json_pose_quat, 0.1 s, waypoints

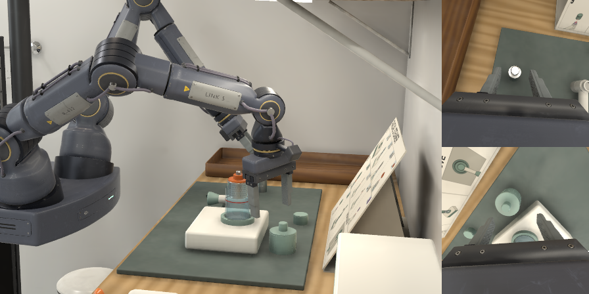R 633 -115 917, 5 14 -99, -61 -78 -14, 79. L 498 354 927, 64 10 -76, 16 -99 0, 53. Base. Camera 896 -1514 1343, -25 94 -21, 96 26 1
{"right": {"position": [0.633, -0.115, 0.917], "rotation": [0.075, -0.944, 0.322, 0.001], "gripper": 0.079}, "left": {"position": [0.498, 0.354, 0.927], "rotation": [0.027, -0.936, -0.074, -0.342], "gripper": 0.053}, "base": [0.000, 0.000, 0.000]}

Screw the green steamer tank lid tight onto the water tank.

{"right": {"position": [0.656, -0.102, 0.906], "rotation": [0.009, -0.988, 0.154, 0.001]}, "base": [0.000, 0.001, 0.000]}
